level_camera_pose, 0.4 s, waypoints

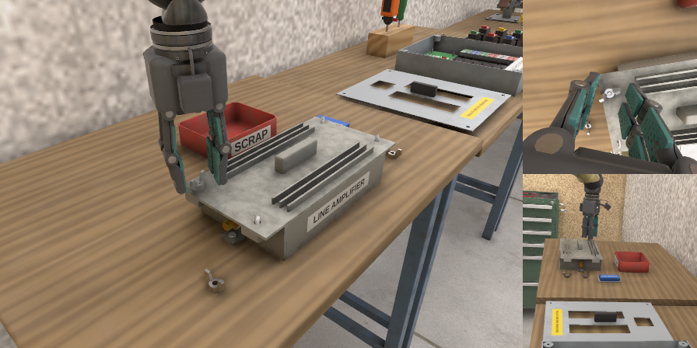R -85 260 441, 0 100 0, 93 0 36, 38. Camera 352, -1 52 85, 100 1 0
R479565360500600500593500536038

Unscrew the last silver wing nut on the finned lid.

R479566360500600500595500469000
